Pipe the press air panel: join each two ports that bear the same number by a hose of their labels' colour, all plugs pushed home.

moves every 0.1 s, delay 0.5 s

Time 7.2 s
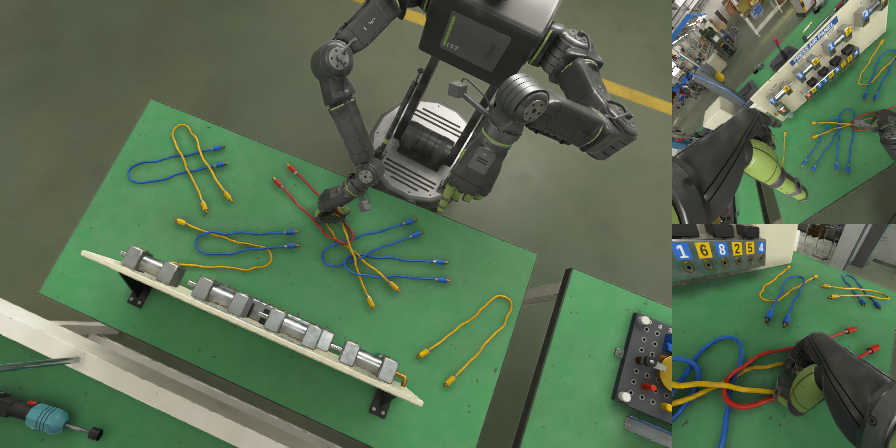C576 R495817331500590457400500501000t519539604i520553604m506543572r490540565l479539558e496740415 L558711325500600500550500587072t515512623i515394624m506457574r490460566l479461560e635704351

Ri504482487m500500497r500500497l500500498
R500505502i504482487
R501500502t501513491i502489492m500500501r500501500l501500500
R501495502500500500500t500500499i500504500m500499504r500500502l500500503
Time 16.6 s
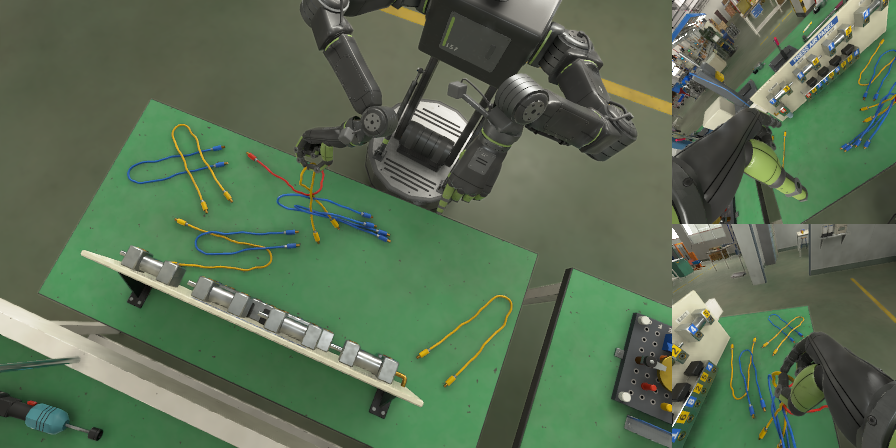C576 R479750349459571443422506563000t518538607i519551609m507545562r490542556l478542551e493707430 L558711325500600500550500587072t515512623i515394624m506457574r490460566l479461560e635704351

hold
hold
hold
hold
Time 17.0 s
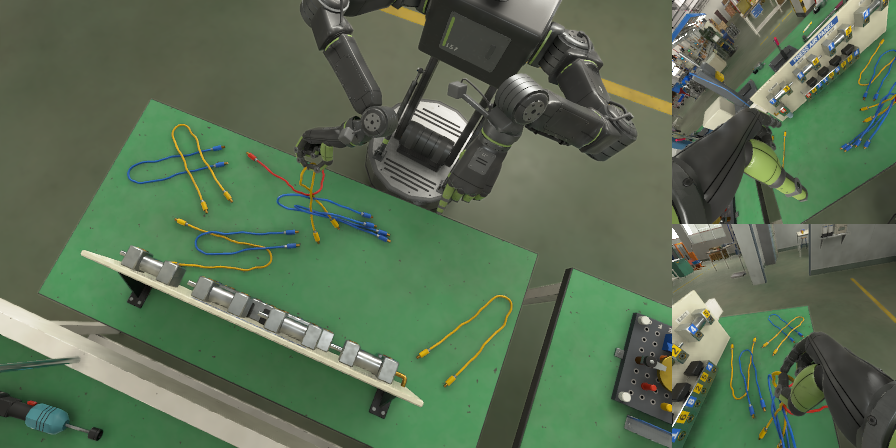C576 R479750349459571443422506563000t518538607i519551609m507545562r490542556l478542551e493707430 L558711325500600500550500587072t515512623i515394624m506457574r490460566l479461560e635704351

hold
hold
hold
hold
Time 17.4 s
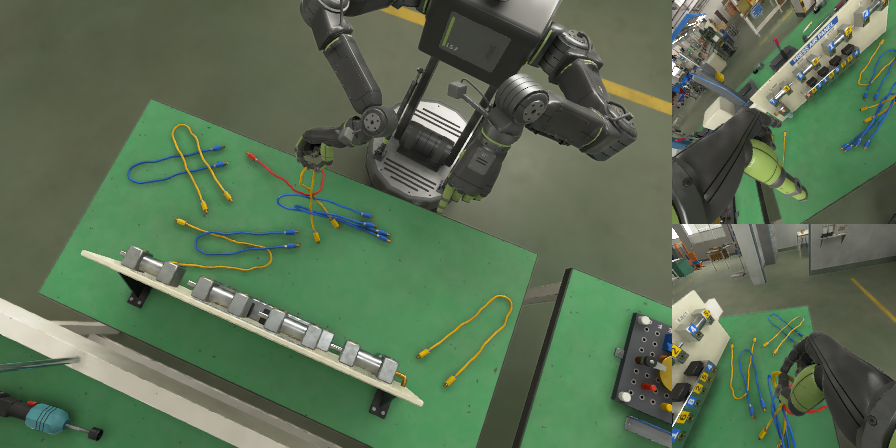C576 R479750349459571443422506563000t518538607i519551609m507545562r490542556l478542551e493707430 L558711325500600500550500587072t515512623i515394624m506457574r490460566l479461560e635704351

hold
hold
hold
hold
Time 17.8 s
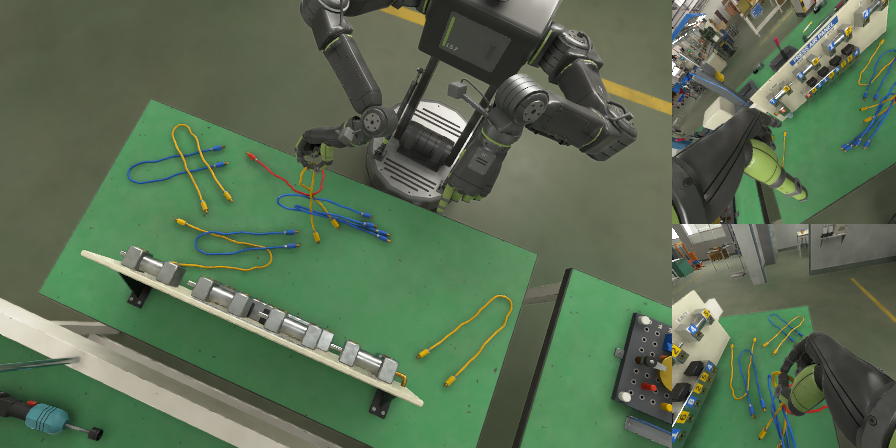C576 R479750349459571443422506563000t518538607i519551609m507545562r490542556l478542551e493707430 L558711325500600500550500587072t515512623i515394624m506457574r490460566l479461560e635704351

R502499498
R505498494499500500500
R508497485498500501500
R509496478497500502500
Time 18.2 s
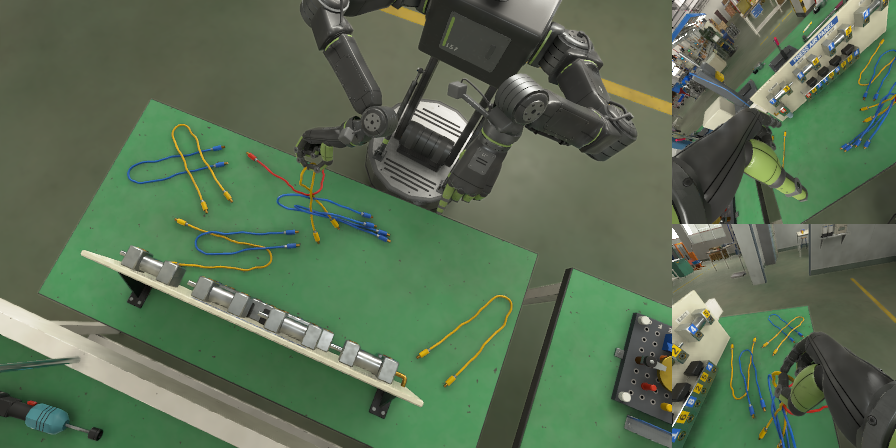C576 R479750349459571443422506563000t518538607i519551609m507545562r490542556l478542551e493707430 L558711325500600500550500587072t515512623i515394624m506457574r490460566l479461560e635704351

R511495472496500502500
R511493470495499501500
R511492471494499501500
R511491472493499501500
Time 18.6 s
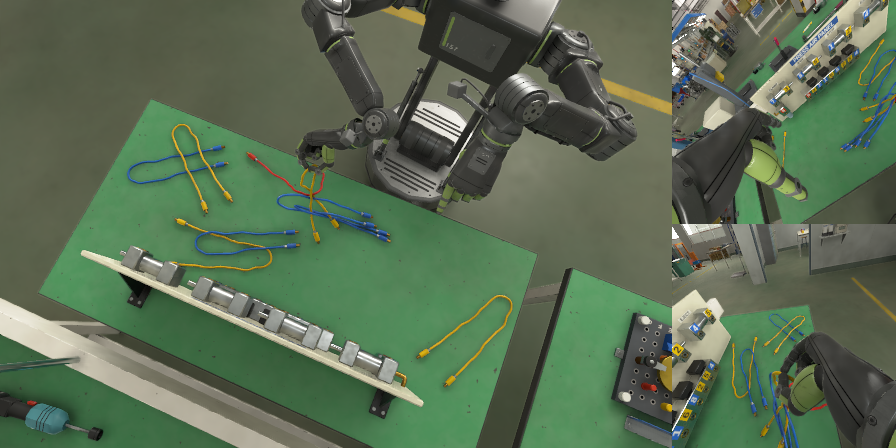C576 R481749346459570442422506563000t518538607i519551609m507545562r490542556l478542551e495707427 L558711325500600500550500587072t515512623i515394624m506457574r490460566l479461560e635704351

R511489472493499501500
R510486473493499501500
R508481476493499500500
R506476480494499500500
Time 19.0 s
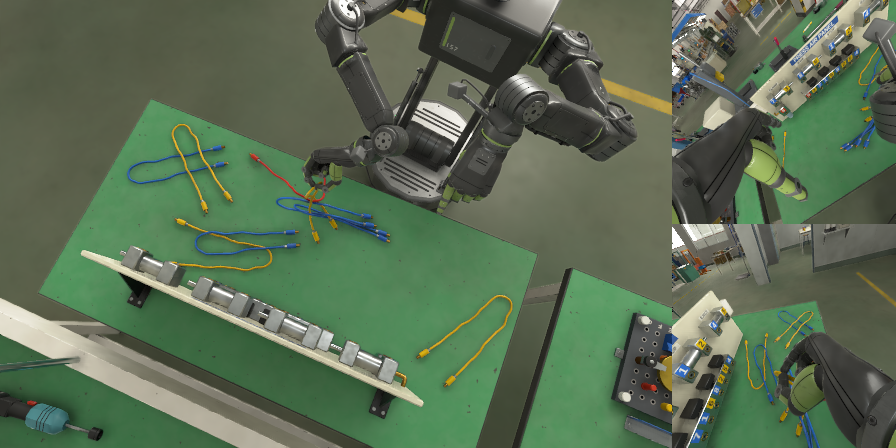C576 R485747332458566437422509562000t518538607i519551609m507545562r490542556l478542551e503709418 L558711325500600500550500587072t515512623i515394624m506457574r490460566l479461560e635704351

R503472488496499500500
R502471494497499501500
R501476499e507499497
R500484501e504502497
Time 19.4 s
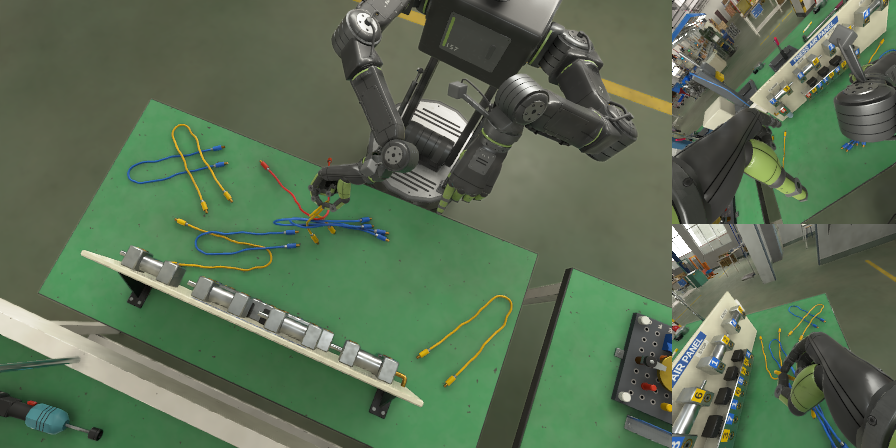C576 R489741320458559431421515560000t518538607i519551609m507545562r490542556l478542551e513711411 L558711325500600500550500587072t515512623i515394624m506457574r490460566l479461560e635704351

R499493502
hold
R500499502
hold
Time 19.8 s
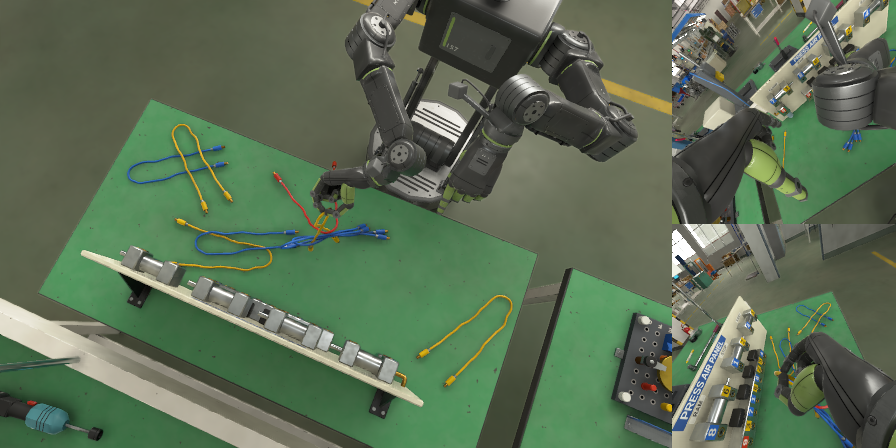C576 R491730316459556428421517559000t518538607i519551609m507545562r490542556l478542551e518709409 L558711325500600500550500587072t515512623i515394624m506457574r490460566l479461560e636704351

hold
hold
R499499502
hold
